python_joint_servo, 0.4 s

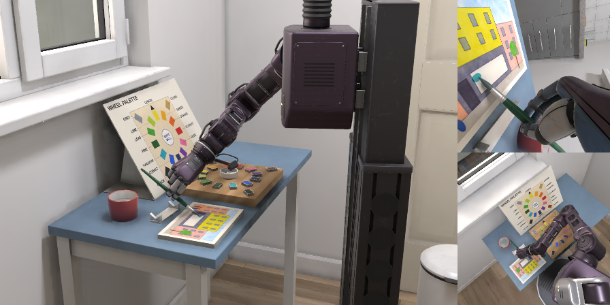R joints 40 41 -85 128 1 -61 9, 396 -16 66, 59 -16 -79, 26 96 0, 8, tips 12 28 105, 20 49 105, 5 49 105, -9 36 47, -18 35 43. Torso joints 631. Base. Camera 131 1308 623, 9 -95 -31, -100 -9 -1
arm.servo_j([0.702, 0.708, -1.479, 2.241, 0.011, -1.063, 0.157])
arm.gripper.move(0.008)
arm.move_thumb(0.012, 0.028, 0.105)
arm.move_index(0.020, 0.049, 0.105)
arm.move_middle(0.005, 0.049, 0.105)
arm.move_ring(-0.009, 0.036, 0.047)
arm.move_little(-0.018, 0.035, 0.043)
torso.move(0.631)
base.move(0.000, 0.000, 0.000)

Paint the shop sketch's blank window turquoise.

arm.servo_j([0.736, 0.568, -1.490, 2.157, 0.026, -1.119, 0.160])
arm.gripper.move(0.000)
arm.move_thumb(0.013, 0.043, 0.100)
arm.move_index(0.019, 0.043, 0.103)
arm.move_middle(0.005, 0.041, 0.102)
